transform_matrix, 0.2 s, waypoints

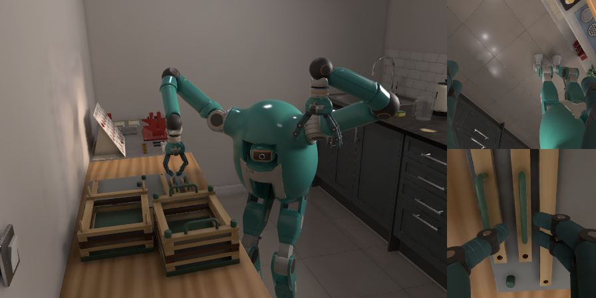R 281 -358 900, 0 -2 -100, 67 -74 2, 24, tips 0 -21 145, 12 20 146, -12 20 147. L 398 314 1168, 0 0 -100, 0 -100 0, 126, tips 0 75 145, 12 -74 147, -12 -74 147. Base. Camera 1659 639 1552, -84 -45 -31, -47 88 -2
right matrix: 0.740 0.672 0.002 0.281 0.672 -0.740 -0.024 -0.358 -0.015 0.019 -1.000 0.900; gripper: 0.024; thumb: 0.000 -0.021 0.145; index: 0.012 0.020 0.146; middle: -0.012 0.020 0.147
left matrix: 1.000 0.001 0.002 0.398 0.001 -1.000 -0.001 0.314 0.002 0.001 -1.000 1.168; gripper: 0.126; thumb: 0.000 0.075 0.145; index: 0.012 -0.074 0.147; middle: -0.012 -0.074 0.147
base: 0.000 0.000 0.000

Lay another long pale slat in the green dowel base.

right matrix: 0.739 0.674 0.003 0.281 0.673 -0.739 -0.021 -0.358 -0.012 0.017 -1.000 0.900; thumb: 0.000 -0.020 0.146; middle: -0.012 0.019 0.147
left matrix: 1.000 0.001 0.001 0.398 0.001 -1.000 0.000 0.313 0.001 0.000 -1.000 1.169
base: 0.001 0.001 0.000
